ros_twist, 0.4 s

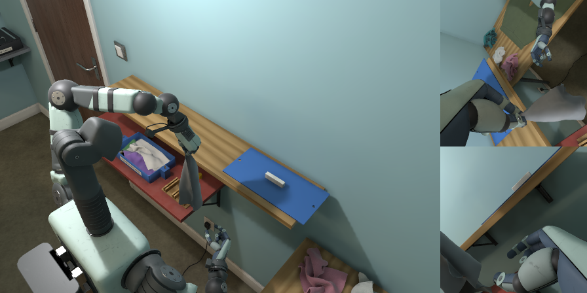R 379 -78 1056, 20 98 8, 98 -20 0, 15, tips 13 19 105, 13 58 105, 5 37 62, -8 33 56. L 414 76 1304, 15 34 -93, -22 93 30, 0, tips 10 -36 105, 14 -43 105, 5 -38 53, -8 -36 47. Base. Camera -102 -579 2116, 52 51 -69, 71 -71 1

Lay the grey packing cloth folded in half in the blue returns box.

right_twist: {linear: {x: -0.007, y: 0.082, z: 0.032}, angular: {x: 0.06, y: 0.00, z: -0.07}}
right_gripper: {position: 0.016}
right_thumb: {thumb_x: 0.000, thumb_y: 0.000, thumb_z: 0.000}
right_index: {index_x: 0.000, index_y: 0.000, index_z: 0.000}
right_middle: {middle_x: 0.000, middle_y: 0.000, middle_z: 0.000}
right_ring: {ring_x: 0.000, ring_y: 0.000, ring_z: 0.000}
left_twist: {linear: {x: 0.000, y: 0.001, z: 0.000}, angular: {x: 0.00, y: 0.00, z: 0.00}}
left_gripper: {position: 0.000}
left_thumb: {thumb_x: 0.000, thumb_y: 0.000, thumb_z: 0.000}
left_index: {index_x: 0.000, index_y: 0.000, index_z: 0.000}
left_middle: {middle_x: 0.000, middle_y: 0.000, middle_z: 0.000}
left_ring: {ring_x: 0.000, ring_y: 0.000, ring_z: 0.000}
cmd_vel: {linear: {x: 0.000, y: 0.000}, angular: {z: 0.000}}
